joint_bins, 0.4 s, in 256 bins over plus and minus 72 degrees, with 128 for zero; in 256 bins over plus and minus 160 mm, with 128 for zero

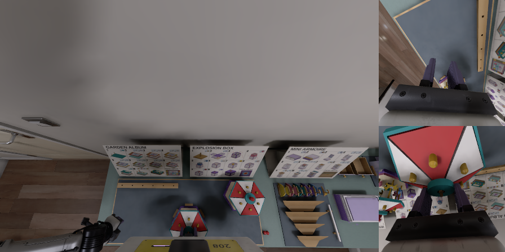R joints -22 18 -87 110 -45 -90 87, -14 3 208, 42 0 -91, 1 100 0, 50. L joints -9 75 -83 129 -3 -54 -30, 21 342 215, 0 0 -100, 86 -51 0, 28. Torso joints 702. Base. Head 0 69. Camera 216 0 995, 36 0 -93, 0 -100 0

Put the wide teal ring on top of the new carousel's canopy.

128 128 128 128 128 128 128 185 128 128 128 128 128 128 128 77 128 128 128 128 128 128
